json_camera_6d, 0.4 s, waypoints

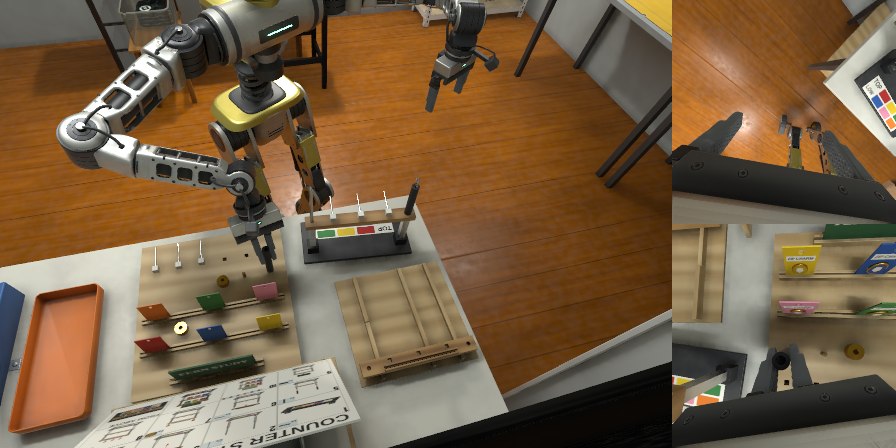R -163 76 910, 17 82 54, -89 36 -28, 17. L 288 -337 1021, -3 56 82, -74 54 -40, 110. Base. Camera 898, 3 -56 -83
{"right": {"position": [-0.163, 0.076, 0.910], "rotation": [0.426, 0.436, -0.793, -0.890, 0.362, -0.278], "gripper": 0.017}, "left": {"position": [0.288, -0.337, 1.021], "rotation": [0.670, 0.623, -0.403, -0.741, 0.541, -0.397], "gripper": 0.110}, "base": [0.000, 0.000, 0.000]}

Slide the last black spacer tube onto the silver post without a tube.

{"right": {"position": [-0.143, -0.020, 0.795], "rotation": [0.392, 0.446, -0.804, -0.907, 0.334, -0.257], "gripper": 0.000}, "left": {"position": [0.288, -0.337, 1.021], "rotation": [0.671, 0.623, -0.403, -0.741, 0.541, -0.397], "gripper": 0.110}, "base": [0.000, 0.000, 0.000]}
